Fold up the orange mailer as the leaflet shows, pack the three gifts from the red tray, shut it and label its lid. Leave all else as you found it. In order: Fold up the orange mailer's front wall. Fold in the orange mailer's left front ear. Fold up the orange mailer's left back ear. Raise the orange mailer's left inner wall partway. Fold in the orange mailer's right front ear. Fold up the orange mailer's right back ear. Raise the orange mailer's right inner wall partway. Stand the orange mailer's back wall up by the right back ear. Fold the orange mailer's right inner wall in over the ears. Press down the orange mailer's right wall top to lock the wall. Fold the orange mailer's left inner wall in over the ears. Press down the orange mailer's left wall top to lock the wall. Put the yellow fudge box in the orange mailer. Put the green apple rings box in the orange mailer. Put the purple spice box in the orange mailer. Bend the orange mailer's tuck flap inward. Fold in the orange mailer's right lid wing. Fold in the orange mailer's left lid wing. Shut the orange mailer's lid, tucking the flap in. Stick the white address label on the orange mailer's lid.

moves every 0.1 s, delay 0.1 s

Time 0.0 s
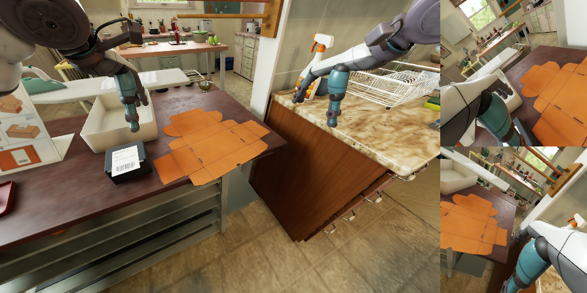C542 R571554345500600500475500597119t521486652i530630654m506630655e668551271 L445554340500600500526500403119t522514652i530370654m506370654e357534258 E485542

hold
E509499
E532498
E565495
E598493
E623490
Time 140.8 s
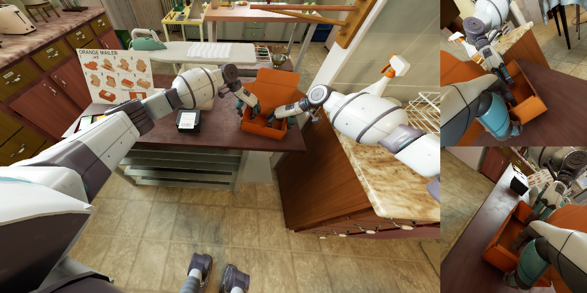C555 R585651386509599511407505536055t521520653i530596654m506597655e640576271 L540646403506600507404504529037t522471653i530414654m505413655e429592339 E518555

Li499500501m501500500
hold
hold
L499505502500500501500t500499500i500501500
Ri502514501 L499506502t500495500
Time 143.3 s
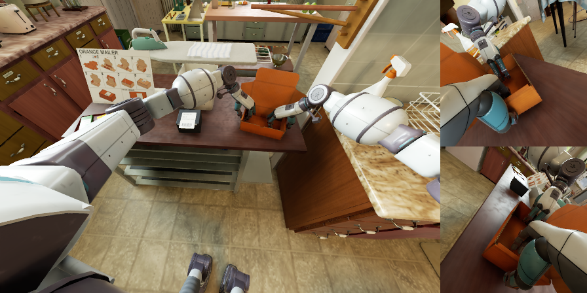C555 R584651385509599511407504535057t521520653i530598655m506597655e640576271 L536651405501600507404499528004t521447649i530424653m506422652e429591339 E518555

R502503499t500492500i502517500m500508500 L506501500t502487495i499510496m500502499
R500491499499501496500t500492500i502519499m500507500e503488502 Lt502491497i500508498m500501500
R499479499e506483500 Lt502493498i500507498m500501500
R500466497500501499500i499497499e508481498 Lt502495499i500507498
R498461494500501500500i498491500e509481495 Li500508497m500503499
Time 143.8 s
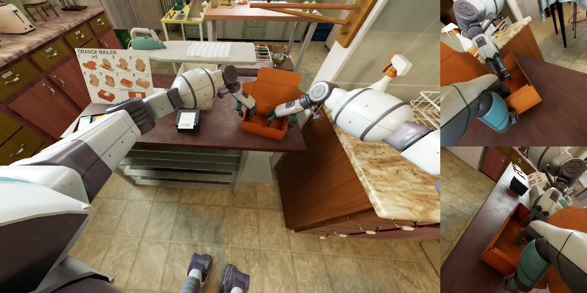C555 R584646384512599510407508536079t521511653i532616654m505605654e641572270 L536650404502600507404500529005t521447650i530422654m506420653e428590338 E518555

R492463491501502500500i498491500
R484469488 Lt501495499i500508498
R473480484501501501500 Lt501496499i500507498
R464488482
R458497479501500501500e502498499
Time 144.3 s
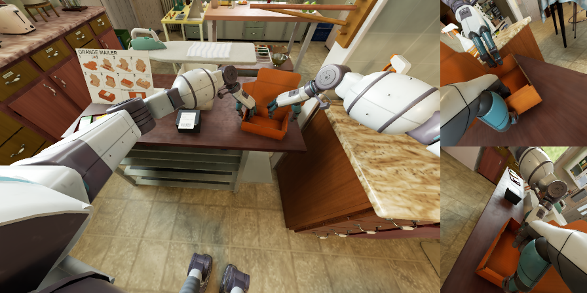C555 R579628380512599511408507538075t521510653i529606654m505605654e646564267 L537650404502600507404500529006t521448650i530423654m506421653e429591339 E518555

R456498479502499501500e500498501
R470500485
R488500494
hold
hold
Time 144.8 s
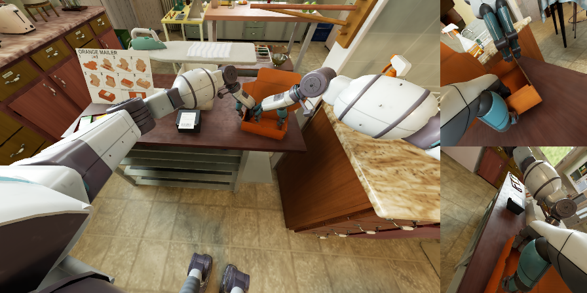C555 R561626370512598514408506538075t521510653i529606654m506605654e646563267 L537650404502600507404500529006t521448651i530423654m506421653e429591339 E518555

R501501501
hold
L499502499
L498502498
L498502498
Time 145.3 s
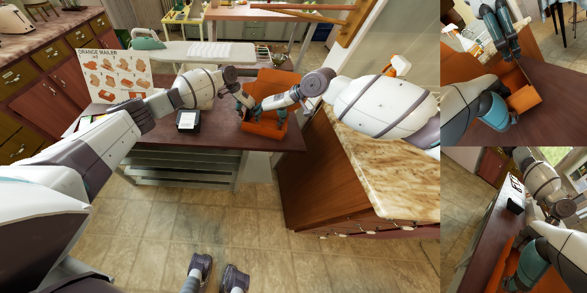C555 R561626371511598514408505538075t521510653i529606654m506605654e646564267 L537650404502600507404500529006t521448651i530423654m506421653e429591338 E518555

hold
hold
L500502500
Rt511506501i501506500m500503500
Rt543527498i502525496m500518502 Lt501497500i499507498
Rt565557481i505548484m500546497
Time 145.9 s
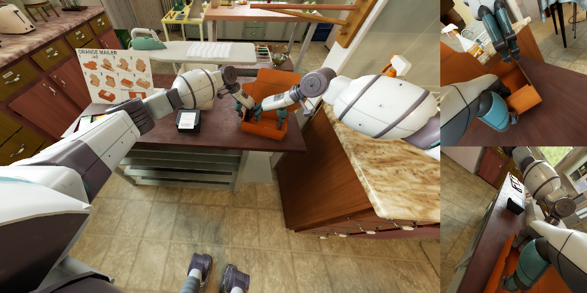C555 R561626371511598514408505538075t524511654i530607654m505606654e646564267 L536650404502600507404500529006t521448651i530423654m506421653e428591338 E518555

Rt555580458i506556472m501569479
Rt513586445i505541473m501554477 Lt502495499i500507498
Rt486562457m501533477 Lm500503500
Rt486528478i502509491m500512489
Rt490509494i501498501m500503497 Lt501494498i500508498
